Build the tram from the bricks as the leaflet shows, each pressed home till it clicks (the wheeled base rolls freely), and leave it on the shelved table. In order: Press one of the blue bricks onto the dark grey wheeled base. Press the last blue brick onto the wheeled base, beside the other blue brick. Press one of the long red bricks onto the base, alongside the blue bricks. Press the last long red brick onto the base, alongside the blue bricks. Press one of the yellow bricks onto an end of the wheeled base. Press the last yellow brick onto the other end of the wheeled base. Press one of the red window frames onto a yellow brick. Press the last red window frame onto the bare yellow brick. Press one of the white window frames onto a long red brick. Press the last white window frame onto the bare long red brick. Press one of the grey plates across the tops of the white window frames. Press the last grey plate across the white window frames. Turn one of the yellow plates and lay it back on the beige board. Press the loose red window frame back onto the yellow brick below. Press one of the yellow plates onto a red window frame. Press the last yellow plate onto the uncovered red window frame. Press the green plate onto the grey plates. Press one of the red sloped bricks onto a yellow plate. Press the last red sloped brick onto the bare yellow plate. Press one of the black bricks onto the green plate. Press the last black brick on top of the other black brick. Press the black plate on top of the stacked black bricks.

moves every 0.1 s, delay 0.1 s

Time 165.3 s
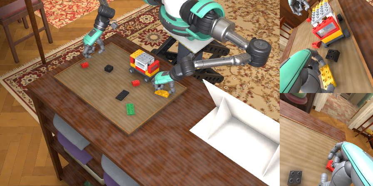C545 R447771581510599489417502444023t516520606i516574608m506543574r490540566l479539560e447721685 L524784536500600500588500453032t515485615i515421615m506456569r490459561l479460556e625741544

R549484488490492493500e501497498 L499474503500505500500t500498499m500500499r500499499
R549484488490492493500e502496495 L497472505500511500500t500503497i500497497m500500506r500500505l500501505
R549486488489492493500e502497494 L496473508501516500500t501500493i500499493
R548489488489493493500 L496475509501518500500m500500505
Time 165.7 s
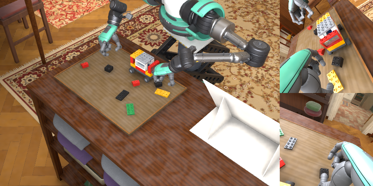C545 R469763575521595475424500435023t516520606i516574608m506543574r490540566l479539560e447720684 L524772538499600500582500443031t515485612i516421613m506456571r490459564l478461558e622740542

R548491488489493494500 L496478509500519500500t500498496i500503496
R546494488490493495500 L496483509500519500500t500496499i500504499
R530498492493495496500 L498492506500512500500t501495500i501505500
R511501497 Lt501495500i501505500
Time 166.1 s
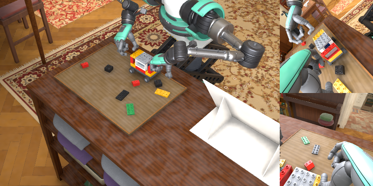C545 R490759569532587464431495427023t516520606i516574608m506543574r490540566l479539560e448722678 L522763542499600500563500422025t516481607i516425608m506456574r490459566l478461560e614737537

L500501501500501500500i501505500
Li500505500
Lt500499499i500505500
R500501500 L500501500t500499499i500505500
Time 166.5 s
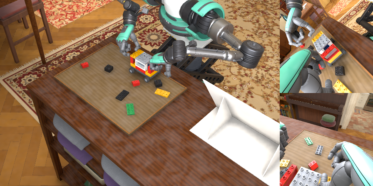C545 R490759568533587463432495427023t516520606i516574608m506543574r490540566l479539560e448722678 L522763542499600500562500422019t517477607i517431608m506456574r490459566l478461560e614737537

Lt501496500i501505500
Li501505500
Lt501496500i501505500
Lt500496500i500505500
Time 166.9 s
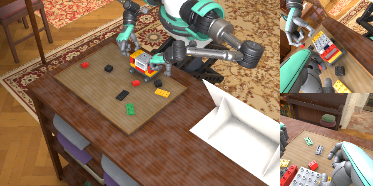C545 R490759568533587463432495427023t516520606i516574608m506543574r490540566l479539560e448722678 L522763542499600500562500422012t518474607i518437608m506456574r490459566l478461560e614737537

Lt500496500i500505500
Lt500496500i501505500
Lt500496500i501505500
Lt500496500i501505500
